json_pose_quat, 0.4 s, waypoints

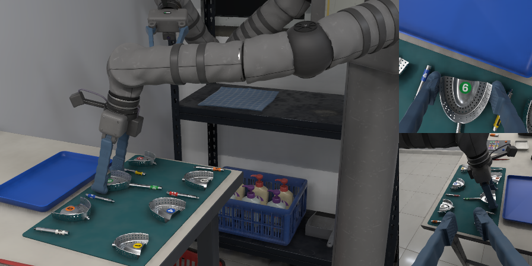R 530 -154 1068, 43 75 -50, 87 -49 2, 26. L 726 -9 863, 21 -17 -96, -65 -76 0, 73. Camera 958 945 1323, -40 -84 -36, -90 44 -3
{"right": {"position": [0.530, -0.154, 1.068], "rotation": [0.244, -0.746, -0.442, -0.434], "gripper": 0.026}, "left": {"position": [0.726, -0.009, 0.863], "rotation": [0.046, 0.929, -0.345, 0.129], "gripper": 0.073}}

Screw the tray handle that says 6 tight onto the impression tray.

{"right": {"position": [0.530, -0.154, 1.067]}, "left": {"gripper": 0.088}}
